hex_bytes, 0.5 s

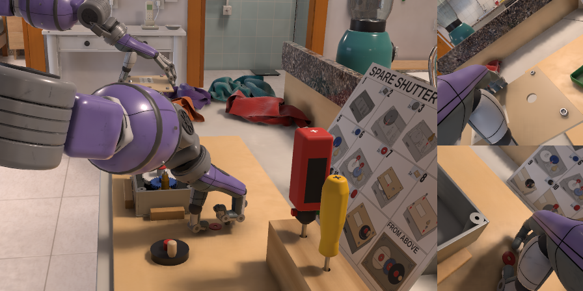R 11 438 807, 0 100 0, 86 0 52, 18, tips 17 24 106, 17 70 108, 6 44 74, -10 40 66. L -173 314 1327, 12 99 -2, -98 11 -19, 96, tips 15 16 120, 21 -112 120, 5 -112 121, -12 -111 119. Base. Camera 445, 1 33 94, 100 -3 0

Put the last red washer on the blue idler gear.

80280882D800800800DFF80E83F7FE80F7BD801800800800800800800800800800800800800000800800800800800800800800800800800800800800800
